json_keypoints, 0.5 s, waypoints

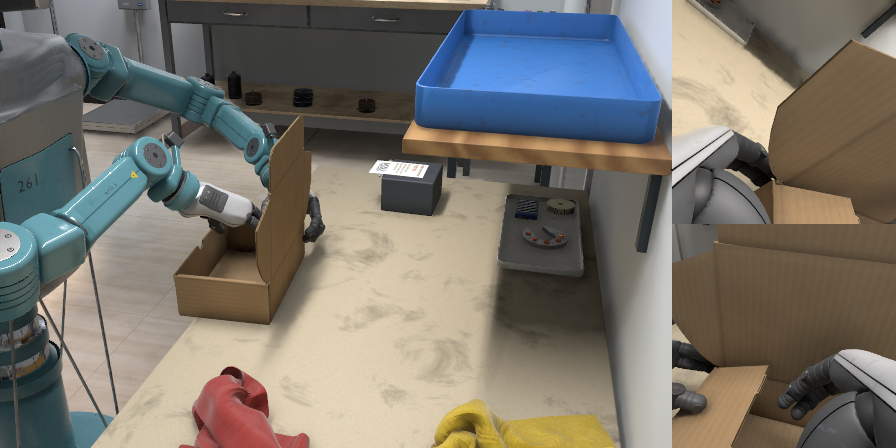R 501 32 90, -1 57 -82, 100 -5 -5, 71, tips 16 4 124, 21 90 126, 3 91 125. L 550 121 75, 1 -99 -17, -92 -8 39, 70, tips 15 -4 124, 21 -90 126, 4 -89 125. Base. Camera 929 -967 621, -23 87 -43, 97 25 -1
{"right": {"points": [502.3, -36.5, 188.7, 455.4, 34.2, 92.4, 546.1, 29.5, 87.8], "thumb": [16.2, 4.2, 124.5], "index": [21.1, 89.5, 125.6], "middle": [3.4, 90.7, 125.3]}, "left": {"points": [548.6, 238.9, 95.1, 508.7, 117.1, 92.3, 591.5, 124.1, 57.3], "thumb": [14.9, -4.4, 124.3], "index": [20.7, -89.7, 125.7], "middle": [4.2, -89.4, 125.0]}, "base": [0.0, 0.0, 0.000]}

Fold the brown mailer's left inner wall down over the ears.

{"right": {"points": [425.1, 22.2, 214.4, 414.7, 62.2, 92.9, 501.9, 51.8, 115.9], "thumb": [14.9, 3.5, 124.5], "index": [21.0, 89.5, 125.6], "middle": [3.4, 90.5, 125.3]}, "left": {"points": [548.6, 240.9, 88.4, 510.8, 119.5, 79.9, 591.8, 126.5, 52.8], "thumb": [9.4, -7.6, 124.0], "index": [20.7, -89.5, 125.7], "middle": [4.2, -86.6, 124.8]}}
